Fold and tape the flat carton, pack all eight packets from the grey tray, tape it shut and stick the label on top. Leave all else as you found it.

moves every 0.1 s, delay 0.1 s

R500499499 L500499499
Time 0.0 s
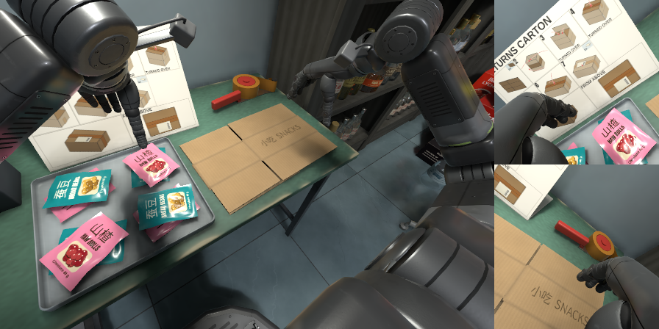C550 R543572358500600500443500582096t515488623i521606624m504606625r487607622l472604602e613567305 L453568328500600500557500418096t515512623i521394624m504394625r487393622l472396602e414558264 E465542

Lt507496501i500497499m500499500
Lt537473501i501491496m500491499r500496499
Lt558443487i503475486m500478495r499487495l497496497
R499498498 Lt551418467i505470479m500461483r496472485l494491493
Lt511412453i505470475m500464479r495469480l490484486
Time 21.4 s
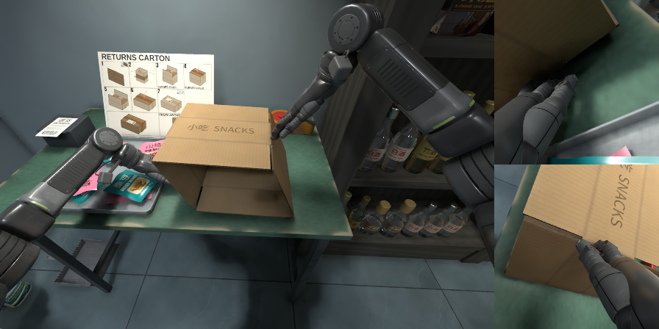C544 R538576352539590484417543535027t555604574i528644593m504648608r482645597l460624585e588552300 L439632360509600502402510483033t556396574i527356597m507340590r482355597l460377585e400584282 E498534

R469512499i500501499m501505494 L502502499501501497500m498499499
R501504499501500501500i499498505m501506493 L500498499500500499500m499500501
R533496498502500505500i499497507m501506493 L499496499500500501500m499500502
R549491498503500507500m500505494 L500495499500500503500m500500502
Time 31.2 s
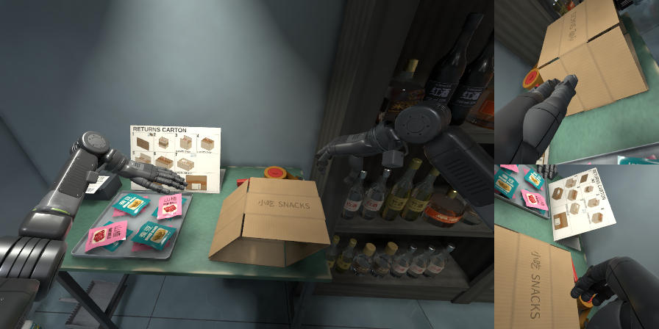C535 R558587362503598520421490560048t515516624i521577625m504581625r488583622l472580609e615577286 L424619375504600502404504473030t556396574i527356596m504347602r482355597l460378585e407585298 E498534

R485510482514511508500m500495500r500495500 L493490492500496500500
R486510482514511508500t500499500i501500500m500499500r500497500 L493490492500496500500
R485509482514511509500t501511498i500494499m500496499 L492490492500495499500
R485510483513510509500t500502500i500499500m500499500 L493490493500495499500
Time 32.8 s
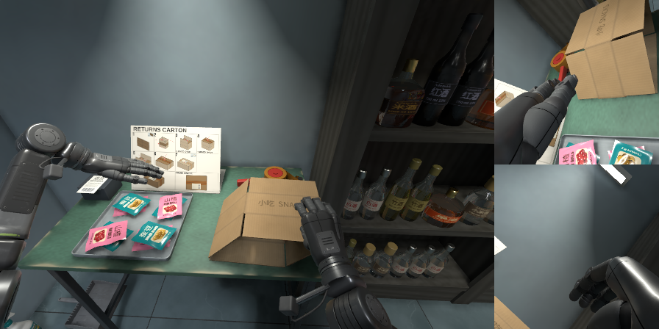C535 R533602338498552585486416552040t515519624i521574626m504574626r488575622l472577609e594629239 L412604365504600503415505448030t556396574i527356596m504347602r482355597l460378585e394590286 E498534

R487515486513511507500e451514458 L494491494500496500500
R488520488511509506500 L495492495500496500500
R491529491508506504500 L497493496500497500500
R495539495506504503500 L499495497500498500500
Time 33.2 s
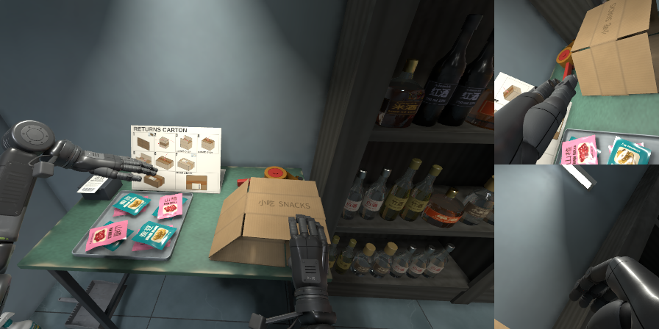C535 R528609333506538592500407538040t515519624i521574626m504574626r488575622l472577609e574636222 L410601363504600503418505443030t556396574i527356596m504347602r482355597l460378585e392590284 E498534

R499547498
R501545500
R501528500
R501509500
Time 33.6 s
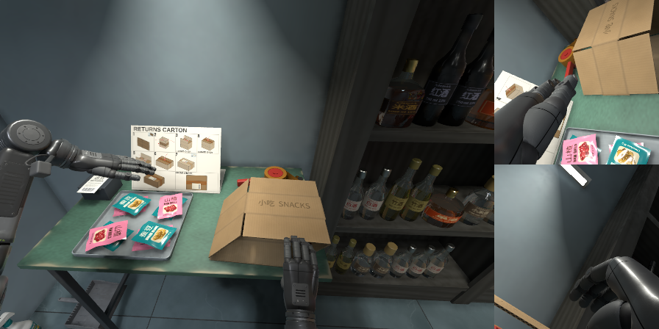C535 R527627332508534594503406534040t515519624i521574626m504574626r488575622l472577609e575635220 L410600362504600503419505442030t556396574i527356596m504347602r482355597l460378585e392590284 E498534

hold
hold
L501499500
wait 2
R502500501 L502499501
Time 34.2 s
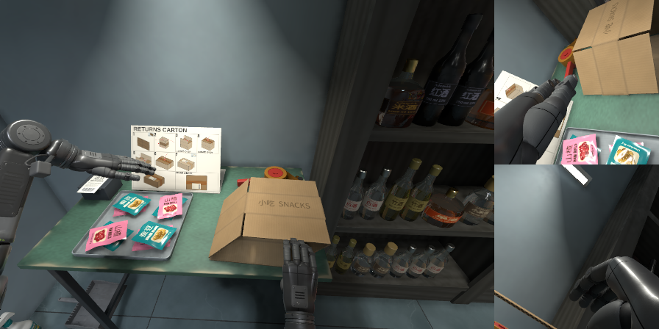C535 R527628332508534594503406534040t515519624i521574626m504574626r488575622l472577609e575635220 L410600362504600503418505442030t556396574i527356596m504347602r482355597l460378585e392590284 E498534

hold
hold
hold
R502502509t500501500i500499500m500499500r500497500l500498500
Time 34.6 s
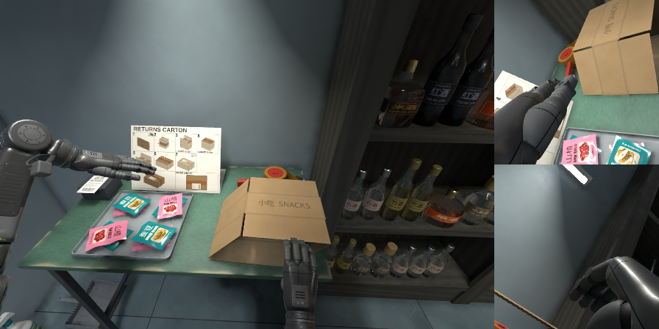C535 R527628333508534594503406534040t515519624i521574626m504574626r488575622l472577609e576635220 L410600363504600503418505442030t556396574i527356596m504347602r482355597l460378585e392590284 E498534

R503505518t500508499i500496499m500497499
R504507523500501500500t500503500i500498500m500498500
R504507522t500508499i500496499m500497499
R503507522t500498500i500501500m499500500
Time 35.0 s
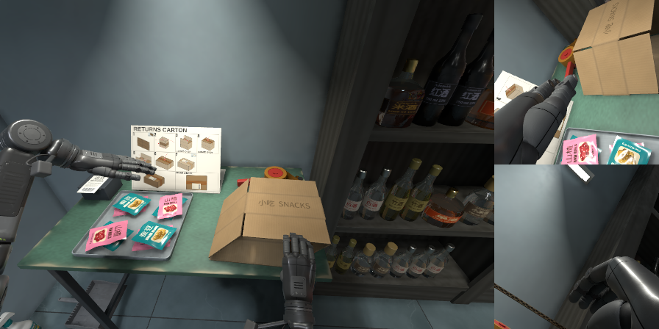C535 R528630339509534594503406534033t515524624i521571625m504572625r488572622l472575609e575636225 L410600363504600503418505442030t556396574i527356596m504347602r482355597l460378585e392590284 E498534

R503507522i500501500
R503507522m500501500
R503506520
R502503513
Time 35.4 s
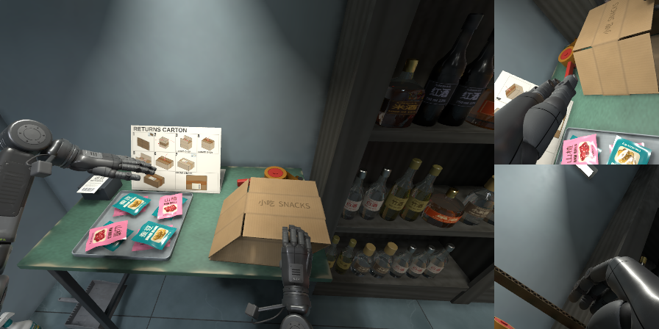C535 R529633349509534594503406534035t515522624i521572625m504572625r488572622l472575609e573637232 L410600363504600503418505442030t556396574i527356596m504347602r482355597l460378585e392590284 E498534

hold
hold
hold
hold
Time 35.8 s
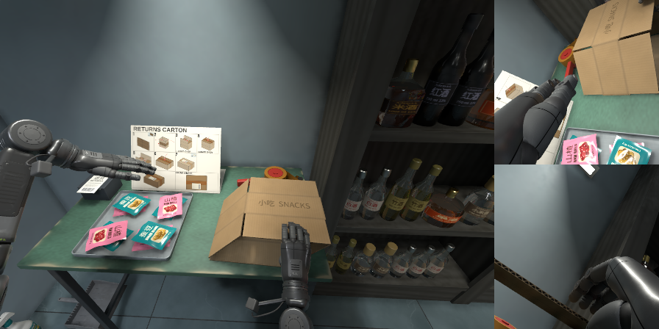C535 R529634351509534593503406534035t515522624i521572625m504572625r488572622l472575609e573637235 L410600363504600503418505442030t556396574i527356596m504347602r482355597l460378585e392590284 E498534

hold
R501500499
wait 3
Rt500504500i500496500m500496500r500494500l500495500
hold
Ri500496500m500496500r500494500l500495500
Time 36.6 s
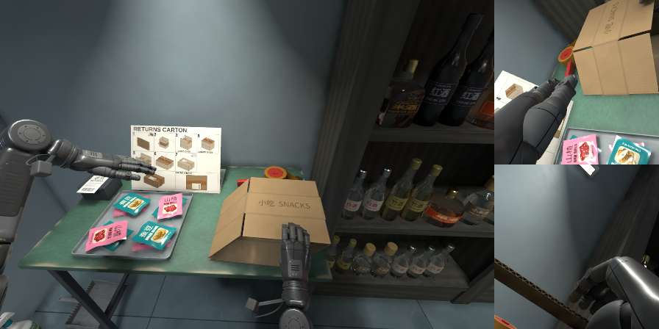C535 R529634351509534593503406534030t515525624i521569625m504569625r488568622l472571609e573637235 L410600363504600503418505442030t556396574i527356596m504347602r482355597l460378585e392590284 E498534

Rt500503500i500496500m500496500r500494500l500495500
Rt500503500i500496500m500496500r500494500l500495500
Ri500496500m500496500r500494500l500495500
Rt499503500i500496500m500496500r500494500l501494500
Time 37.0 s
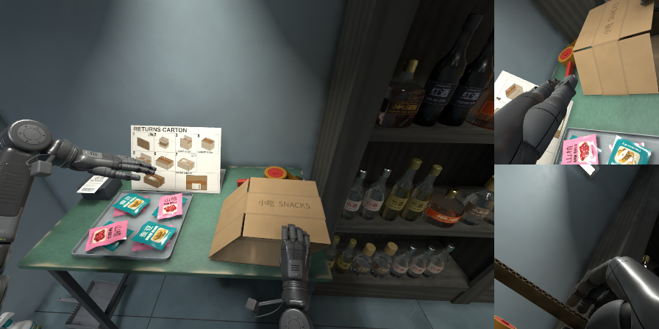C535 R529634351509534593503406534023t516527624i521565625m504565625r488562622l472566609e573637235 L410600363504600503418505442030t556396574i527356596m504347602r482355597l460378585e392590284 E498534

Rt499503500i500496500m500496500r500494500l501494500
Rt500504500i500496500m500496500r500494500l500494500
Rt500504500i500495500m500495500r500494499l500495500
Rt500504500i500495500m500495500r500495499l500495500
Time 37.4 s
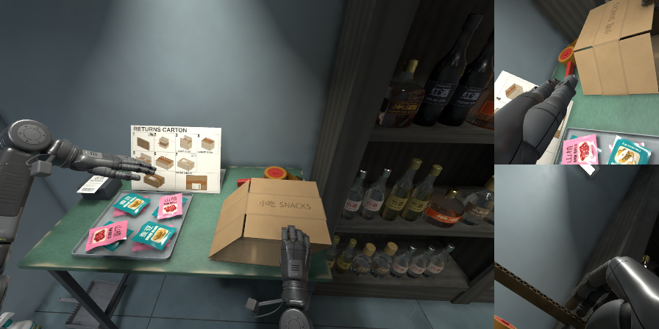C535 R529634351509534593503406534014t515531624i521560625m504560625r488555622l472559609e573637235 L410600363504600503418505442030t556396574i527356596m504347602r482355597l460378585e392590284 E498534

Rt500504500i500495500m500495500l500495500
Rt500504500i500495500m500495500
Rt500504500i500495500m500495500
Rt500501500i500497500m499500500r500498500l500498500
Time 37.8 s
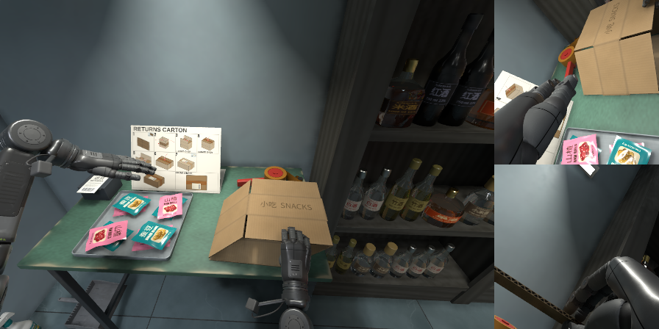C535 R529634351509534593503406534004t515535624i521554626m504554625r488551621l472553609e573637235 L410600363504600503418505442030t556396574i527356596m504347602r482355597l460378585e392590284 E498534

Rt502516494i499493496m500497498r500499499
Rt504531485i499485492m501493495r500496498
Rt506541476i499480489m501490494r501494497
Rt505538478r501494497
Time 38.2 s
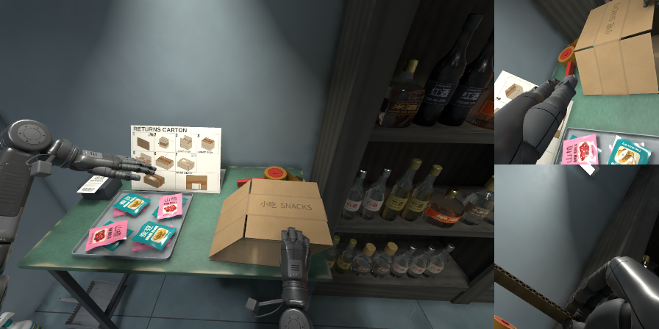C535 R529634351509534594503406534000t516539623i522552624m504553624r487551621l472552609e573637235 L410600363504600503418505442030t556396574i527356596m504347602r482355597l460378585e392590284 E498534

Ri497480489m500490495l500499500
Ri499479489
Rr501496498
hold
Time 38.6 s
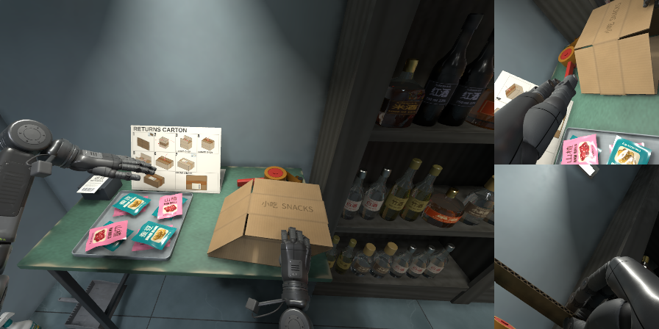C535 R529634351509534594503406534000t515539623i521552624m503552624r488550621l472551609e573637235 L410600363504600503418505442030t556396574i527356596m504347602r482355597l460378585e392590284 E498534

R501497499498500501500
R502485501493501501500e492501494
R502470503487501502500e492501498
R500462506485500502500e499500512
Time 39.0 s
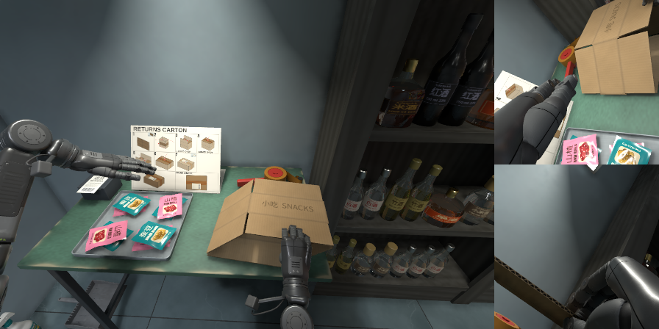C535 R529629351510542590504409542000t515539623i521552624m503552624r488551621l472551609e571638234 L410600363504600503418505442030t556396574i527356596m504347602r482355597l460378585e392590284 E498534

R496462507484499502500e502499525
R492466510484498502500e498498534
R488469512485497501500e494496541
R485470514485497501500e497491552
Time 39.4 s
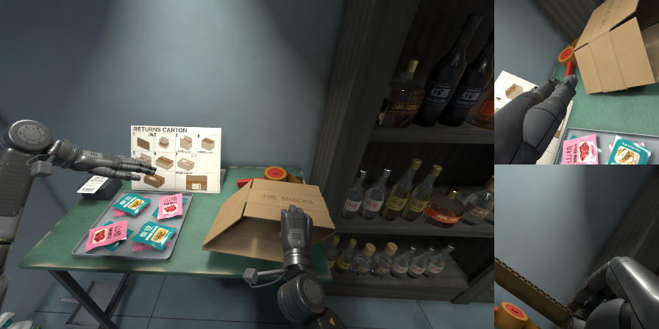C535 R527617354507558581505419558000t515539623i521552624m503552624r488550620l472551609e571637243 L410600363504600503418505442030t556396574i527356596m504347602r482355597l460378585e392590284 E498534

R484469514485497501500e497485558
R485470515485497501500e498479561
R485469515485497501500e498473562
R486469515485497501500e499467561
